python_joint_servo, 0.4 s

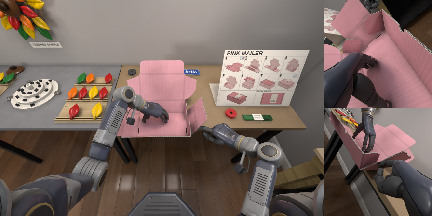R joints -4 -9 37 107 66 -80 -75, 398 -218 834, 32 29 -90, 67 60 43, 0, tips 33 78 94, 29 112 120, 5 40 64, -9 38 59, -22 38 54. L joints 8 31 -25 75 47 -86 -70, 499 37 815, 8 -1 -100, -4 100 -2, 96, tips 15 9 123, 21 -106 124, 4 -106 125, -13 -106 122, -28 -104 102. Torso joints 578. Base. Head 0 52. Camera 107 -1 1433, 61 0 -79, 0 -100 0
right.servo_j([-0.064, -0.160, 0.649, 1.859, 1.147, -1.405, -1.301])
right.gripper.move(0.000)
right.move_thumb(0.033, 0.078, 0.094)
right.move_index(0.029, 0.112, 0.120)
right.move_middle(0.005, 0.040, 0.064)
right.move_ring(-0.009, 0.038, 0.059)
right.move_little(-0.022, 0.038, 0.054)
left.servo_j([0.146, 0.544, -0.432, 1.310, 0.825, -1.507, -1.223])
left.gripper.move(0.096)
left.move_thumb(0.015, 0.009, 0.123)
left.move_index(0.021, -0.106, 0.124)
left.move_middle(0.004, -0.106, 0.125)
left.move_ring(-0.013, -0.106, 0.122)
left.move_little(-0.028, -0.104, 0.102)
torso.move(0.578)
base.move(0.000, 0.000, 0.000)
head.move(0.001, 0.909)

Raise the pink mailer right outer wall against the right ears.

right.servo_j([-0.102, -0.250, 0.691, 2.175, 1.070, -1.461, -1.004])
right.move_index(0.029, 0.110, 0.121)
right.move_middle(0.006, 0.040, 0.064)
right.move_little(-0.022, 0.037, 0.054)
left.servo_j([0.141, 0.549, -0.438, 1.293, 0.815, -1.507, -1.222])
left.gripper.move(0.095)
left.move_thumb(0.015, 0.008, 0.123)
left.move_middle(0.005, -0.103, 0.126)
head.move(0.002, 0.909)
